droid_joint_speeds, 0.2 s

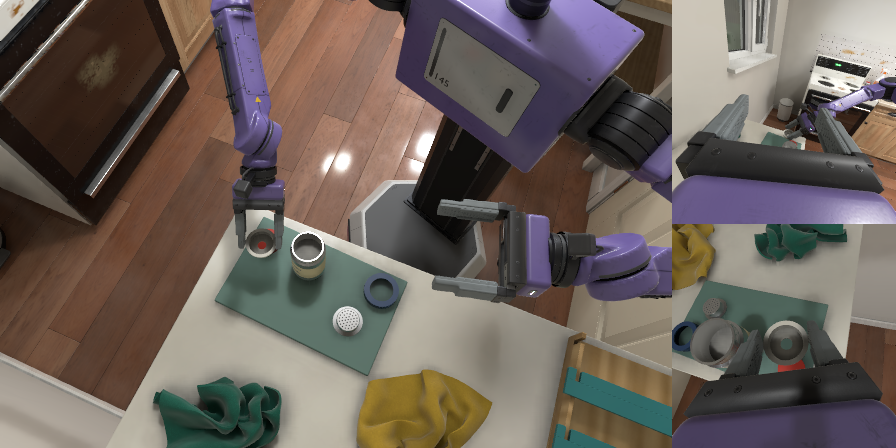R joints 98 57 59 114 50 26 28, 550 -135 119, 53 49 -69, 68 -73 0, 62. L joints 149 97 46 138 121 24 -35, 449 157 439, 57 -82 -7, -82 -57 0, 94. Torso joints 775. Base. Camera 713 192 992, -31 -26 -92, -69 72 3

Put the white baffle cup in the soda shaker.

[0.58, 0.45, -0.31, 0.59, 0.76, 0.12, -0.98, 0.38, 0.00, 0.00, 0.00, 0.00, 0.00, 0.00, 0.00, 0.00, 0.000, 0.000, 0.000, 0.00]
